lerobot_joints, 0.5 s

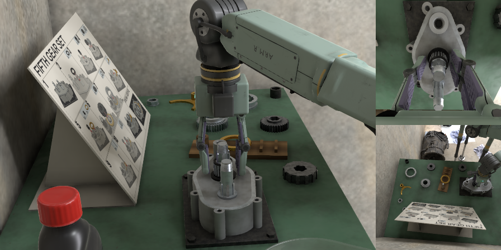R joints -91 105 71 114 68 100 34, 583 212 84, 0 0 -100, -88 -48 0, 46. Torso joints 567. Base. Camera 218 1015 527, 43 -81 -39, -89 -45 -5
{"j1.pos": -90.9, "j2.pos": 105.5, "j3.pos": 71.2, "j4.pos": 113.6, "j5.pos": 68.2, "j6.pos": 100.0, "j7.pos": 34.0, "grip.pos": 39, "t1.pos": 567.2, "forward.pos": 0.0, "left.pos": 0.0, "turn_left.pos": 0.0}

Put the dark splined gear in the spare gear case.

{"j1.pos": -85.6, "j2.pos": 108.2, "j3.pos": 69.6, "j4.pos": 113.2, "j5.pos": 65.0, "j6.pos": 100.2, "j7.pos": 30.0, "grip.pos": 70, "t1.pos": 567.2, "forward.pos": -0.2, "left.pos": 0.0, "turn_left.pos": 0.0}
